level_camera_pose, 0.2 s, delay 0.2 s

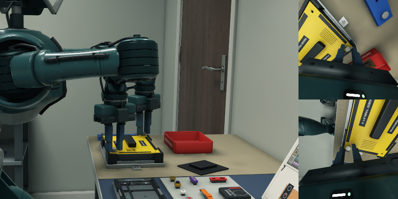R -89 313 1229, 0 100 0, 80 0 60, 23. L -9 312 1449, 1 100 1, 69 -1 73, 23. Base. Camera 371, 0 14 99, 100 -3 0
R478578557500600500580500560023 L498578612501600501569499573023 B500500500

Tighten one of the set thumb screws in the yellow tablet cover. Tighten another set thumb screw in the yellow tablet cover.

R478578557500600500501500600023 L498578612500600501484499599023
